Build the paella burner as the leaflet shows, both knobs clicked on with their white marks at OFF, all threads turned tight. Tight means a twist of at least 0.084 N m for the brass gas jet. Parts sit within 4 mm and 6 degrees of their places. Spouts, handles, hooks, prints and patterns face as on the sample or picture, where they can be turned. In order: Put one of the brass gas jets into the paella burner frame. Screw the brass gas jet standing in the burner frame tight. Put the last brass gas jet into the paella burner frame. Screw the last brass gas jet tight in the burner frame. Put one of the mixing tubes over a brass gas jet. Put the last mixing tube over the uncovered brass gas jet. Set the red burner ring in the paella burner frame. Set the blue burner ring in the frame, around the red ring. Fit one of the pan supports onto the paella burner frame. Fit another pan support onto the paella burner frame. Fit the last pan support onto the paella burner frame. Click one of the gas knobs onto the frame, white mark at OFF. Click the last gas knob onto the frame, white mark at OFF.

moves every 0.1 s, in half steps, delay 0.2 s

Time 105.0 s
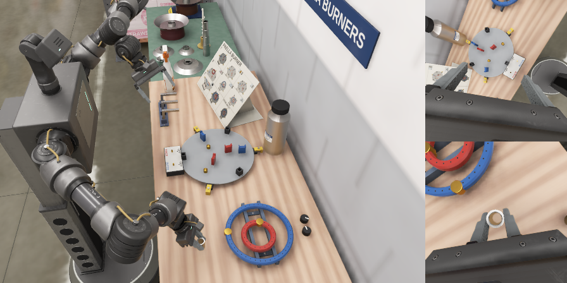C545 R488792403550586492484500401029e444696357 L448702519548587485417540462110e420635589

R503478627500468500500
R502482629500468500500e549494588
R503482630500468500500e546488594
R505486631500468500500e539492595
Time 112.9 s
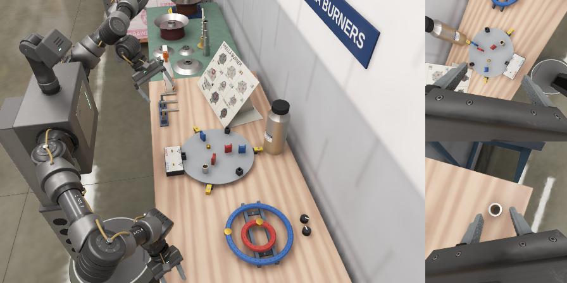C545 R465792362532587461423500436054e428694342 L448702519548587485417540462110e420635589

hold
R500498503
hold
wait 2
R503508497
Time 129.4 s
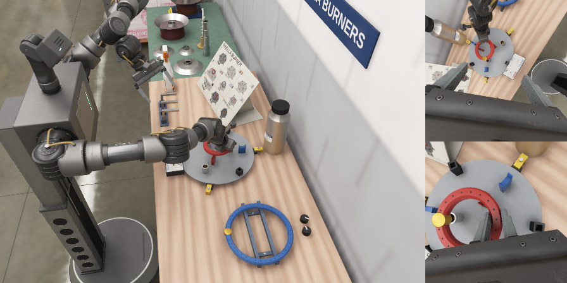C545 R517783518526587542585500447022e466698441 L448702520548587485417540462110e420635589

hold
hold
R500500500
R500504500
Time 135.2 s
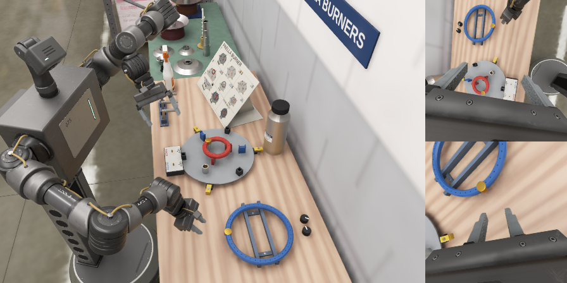C545 R488782413550586500471517406036e429696362 L455701479539586469408540495110e455635554

L515504493 B553500500
B559500500
B561500500
B560500500
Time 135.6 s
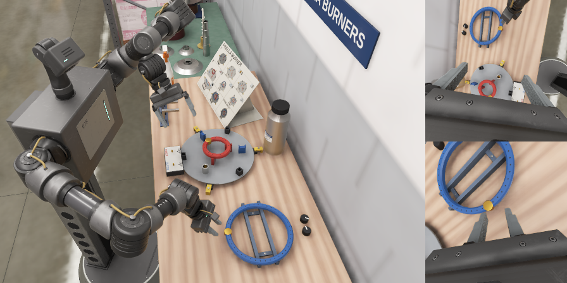C545 R506782409550587499471516406036e447696358 L473702476539586469408540495110e472635550

B555500500
B549500500
B540500499
B528500499
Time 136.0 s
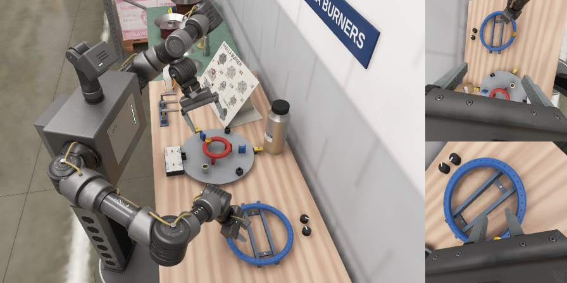C545 R532783404550587500471516406036e472696353 L499702470539587469408540495110e497635545

B514500500
hold
hold
hold
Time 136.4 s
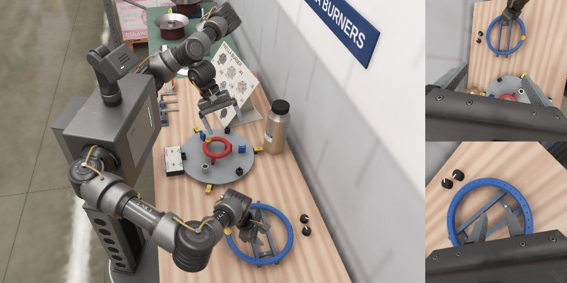C545 R545783400549587500471516406036e484696350 L512702467539587469408539495110e510635542

hold
hold
hold
hold
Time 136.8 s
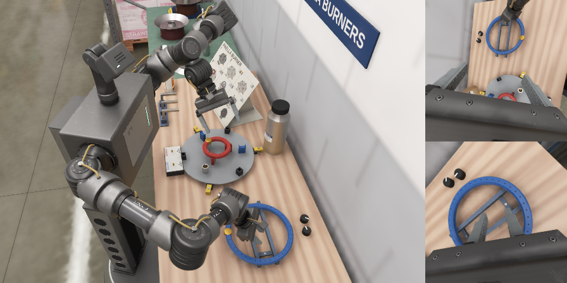C545 R543782401550587499471516406036e484696350 L510701468539586469408540495110e510635542

hold
hold
hold
R500502500500500500506 L504504498500500500460
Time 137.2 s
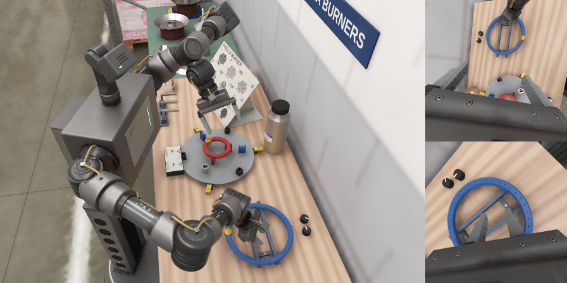C545 R544782401550587500471516406036e484696350 L511702467539587469408540495110e510635542

R494504497499504501500 L514518494499496501460e504504498
R480506495497510503500 L525536488496492504460e507508496
R463510492493518504500 L541564481493488507460e513516493
R447516489489524506500 L557584475490484507460e521528487
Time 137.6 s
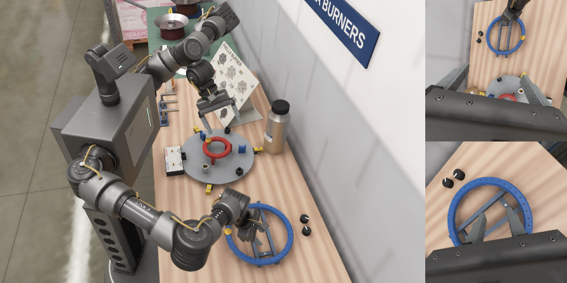C545 R543783400550587499470516406042e484696350 L511703467539587469408539494097e510635542

R440522485487530507500 L567598473489482509474e535552481
R436526483486534506500e528500552 L570600470488480510500e546576480
R440528482487534505500e533492561 L569604469488480510500e552592480
R447526483486530503500e531488566 L567602470488480510500e546596483
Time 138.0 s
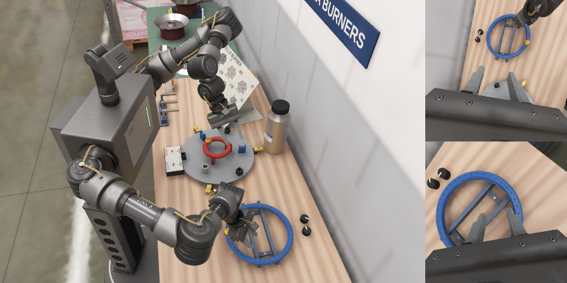C545 R534785398546588487456510411042e487697355 L521717462538587468408534483042e514640539

R459520485489524503500e524490556 L567602470489480509500e544608486
R471514489492516500500e517496543 L566602469489480509500
R487508493e509494522 L567604467489480509500
Re503498508 L567602467488480510500
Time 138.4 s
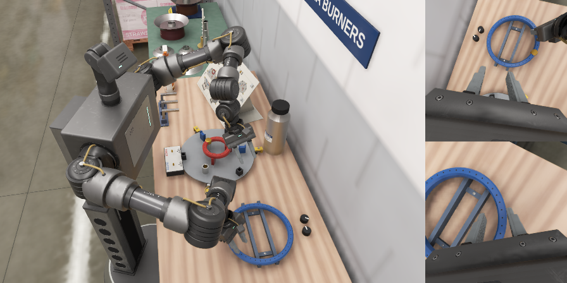C545 R524790395539587471439502421042e493695366 L535737456536587466409525468042e523659535

L566604466488480510500
L564604467488480510500
L563604469489482509500
L563604469489482509500
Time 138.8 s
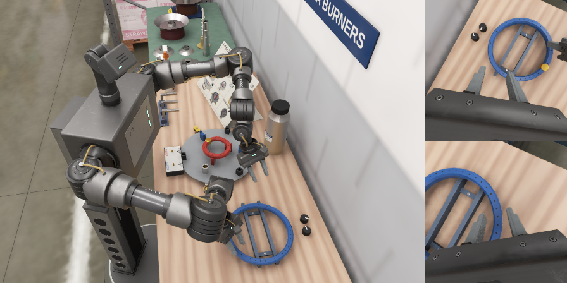C545 R522791394539586468436500423042e494695369 L548758450534587465413516454042e528679532

L560606466488480510500
L554602466489480512500
L540584472492484509500
L528560480493488504500
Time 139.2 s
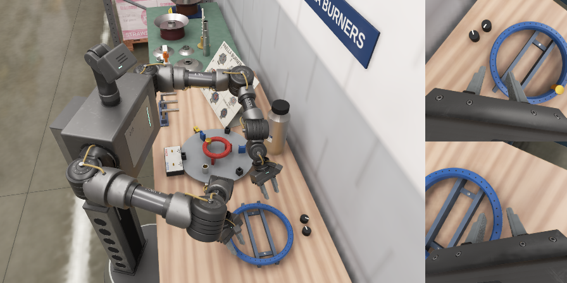C545 R522791395539587468436500423042e494695369 L560778444533587463418506443042e528696526

L515532490
R499498501
hold
hold
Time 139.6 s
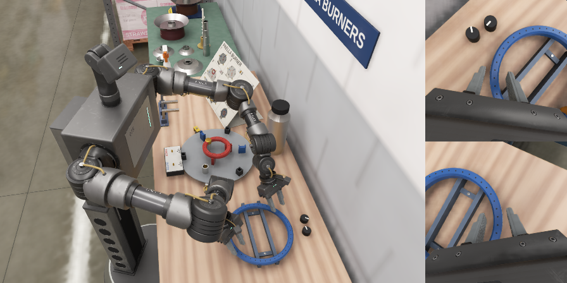C545 R522791394539587468436500423042e494695369 L567791439532587462423500436042e527707520

hold
R501508499500502500500 L503508497
R504518496e502504507 L504516496
R507532493499502501500e503512506 L505530491
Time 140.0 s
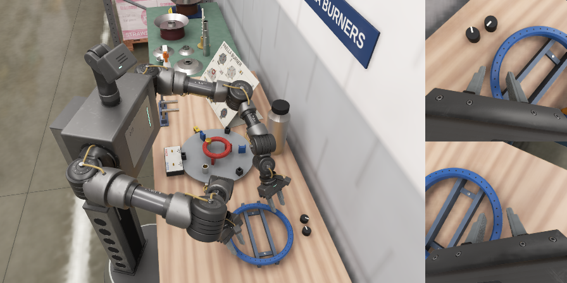C545 R522791395539587468436500423042e494695369 L567791439532587462423500436042e527707520

R511540488 L510538487
R511544488 L511544486
R512542487 L511542486
R508532491 L508532488
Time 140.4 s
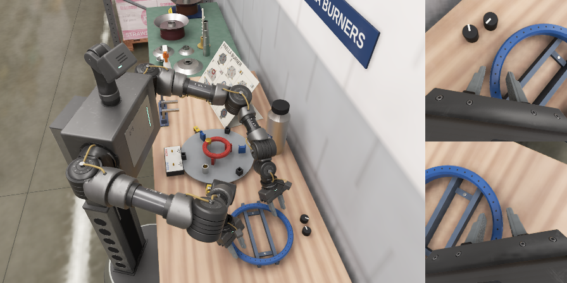C545 R524798393538587467435499424042e494697370 L568798438532587462423500436042e526710517

R506522494 L504522496
L501508499500500500500
R500502500
L500500500
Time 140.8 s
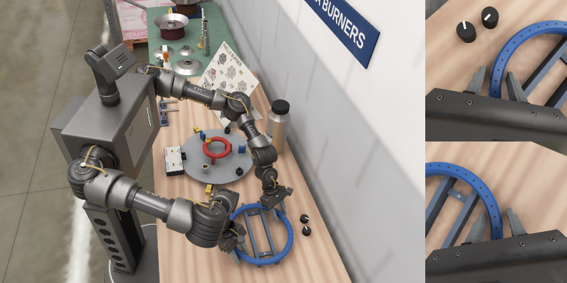C545 R525804391538587467435499424042e493703369 L570803436532587462423500436042e524715513

hold
R500500500
R500500500500500500460 L500500500500500500460
R500500500500500500460 L500500500500500500460
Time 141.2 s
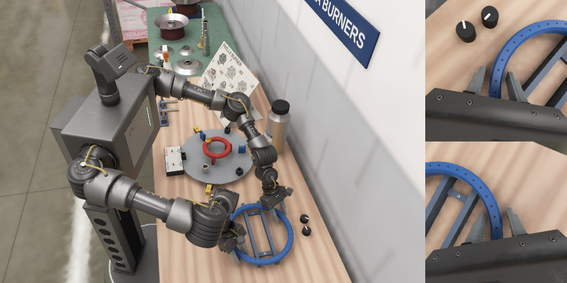C545 R525804391538587467435499424042e493703369 L570804436532587462423500436042e524715512

R500500500500500500460 L500500500500500500460
R500500500500500500465
L499500501500500500472
hold
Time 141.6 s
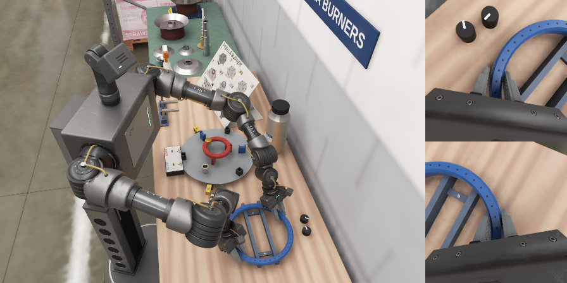C545 R525804391538587467435500424022e493703368 L570804435532587462423500436022e524715512

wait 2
R500496500 L500494500
R499488501 L499488501
R497474503500498500500 L494474506500498500500
R494458506500496500500 L488458513500496500500
